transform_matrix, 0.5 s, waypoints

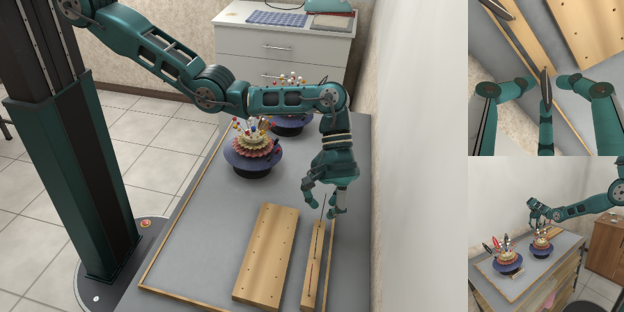R 672 -103 94, -1 -5 -100, -48 88 -4, 32, tips 0 -24 153, 21 12 152, -21 12 153. Base. Camera 638 -674 675, -24 74 -63, 95 30 -1
matrix: -0.878 -0.479 -0.006 0.672 -0.478 0.877 -0.049 -0.103 0.029 -0.040 -0.999 0.094; gripper: 0.032; thumb: 0.000 -0.024 0.153; index: 0.021 0.012 0.152; middle: -0.021 0.012 0.153
base: 0.000 0.000 0.000

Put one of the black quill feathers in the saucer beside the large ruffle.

matrix: -0.878 -0.479 -0.006 0.671 -0.478 0.877 -0.052 -0.113 0.030 -0.042 -0.999 0.085; index: 0.021 0.013 0.152
